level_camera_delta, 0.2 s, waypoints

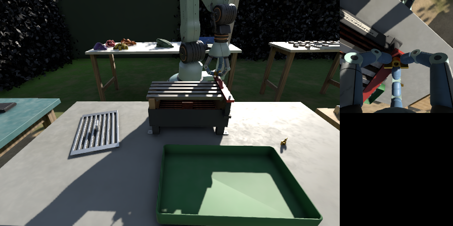R 219 261 805, 1 100 1, 100 -1 4, 18, tips 0 -18 133, 14 8 133, -15 8 133. Base. Camera 451, -1 50 87, 100 2 0

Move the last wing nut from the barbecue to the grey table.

R500500500500500500492t500503500i496497500m504498500
